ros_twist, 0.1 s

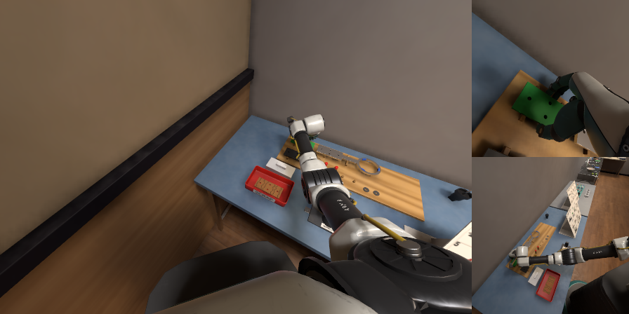R 583 -541 34, 0 0 -100, 69 -72 -1, 54, tips 15 12 125, 24 81 125, 6 81 126, -10 40 66, -22 39 60. Base. Head -15 50. Camera 67 -25 663, 62 -16 -77, -26 -97 0

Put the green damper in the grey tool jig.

twist: {linear: {x: 0.000, y: 0.000, z: 0.000}, angular: {x: 0.00, y: 0.00, z: 0.00}}
gripper: {position: 0.038}
thumb: {thumb_x: 0.005, thumb_y: 0.044, thumb_z: -0.005}
index: {index_x: 0.000, index_y: 0.000, index_z: 0.000}
middle: {middle_x: 0.000, middle_y: 0.000, middle_z: 0.000}
ring: {ring_x: 0.001, ring_y: -0.003, ring_z: -0.013}
little: {little_x: 0.008, little_y: 0.000, little_z: -0.020}
cmd_vel: {linear: {x: 0.000, y: 0.000}, angular: {z: 0.00}}
head: {pan: 0.00, tilt: 0.00}
